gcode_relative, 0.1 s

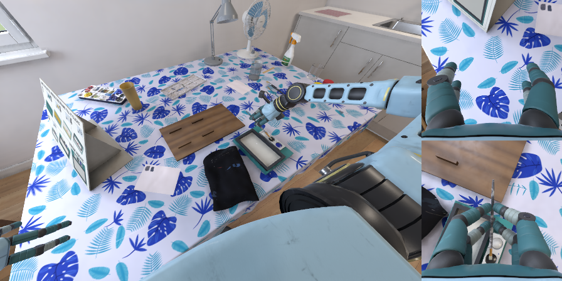R 467 -437 97, 46 26 -85, 50 -87 0, 0, tips 19 -7 130, 19 9 130, -19 8 131, -19 -9 131. L 351 360 122, 46 -21 -86, -42 -91 0, 112, tips 19 66 131, 19 -66 131, -19 -66 131, -19 66 131. Base. Head -26 52. Camera 119 -34 565, 55 -27 -79, -44 -90 0

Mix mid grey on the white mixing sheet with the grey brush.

T1 G91 G1 X0.4 Y1.4 Z3.6
